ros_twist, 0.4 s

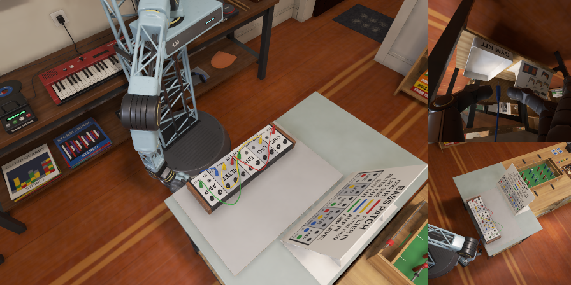R 448 -313 507, 67 23 -71, -32 95 1, 26, tips 0 -26 157, 30 125 157, 0 24 160, -30 125 157. Base. Camera 941 -617 1787, -42 39 -82, 74 67 -6

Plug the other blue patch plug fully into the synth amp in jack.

twist: {linear: {x: 0.065, y: 0.024, z: -0.004}, angular: {x: 0.00, y: 0.00, z: 0.00}}
gripper: {position: 0.026}
thumb: {thumb_x: 0.000, thumb_y: 0.000, thumb_z: 0.000}
index: {index_x: 0.000, index_y: 0.000, index_z: 0.000}
middle: {middle_x: 0.000, middle_y: 0.000, middle_z: 0.000}
ring: {ring_x: 0.000, ring_y: 0.000, ring_z: 0.000}
cmd_vel: {linear: {x: 0.000, y: 0.000}, angular: {z: 0.000}}
